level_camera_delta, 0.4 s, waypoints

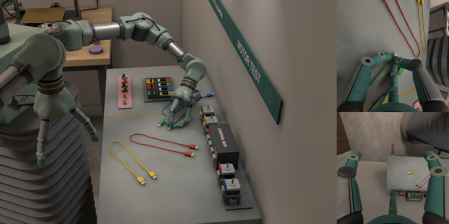R -271 617 818, 0 100 0, 36 0 93, 142, tips 0 -82 147, 71 41 147, -71 41 147. L 5 899 1293, -40 64 -66, -33 -77 -55, 6, tips 0 5 145, 14 -4 146, -13 -4 146. Base. Camera 914, -1 55 84, 100 1 0

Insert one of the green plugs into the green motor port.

R500500500 L501480500494483495494t500496498i485504492m515504492 B500500500
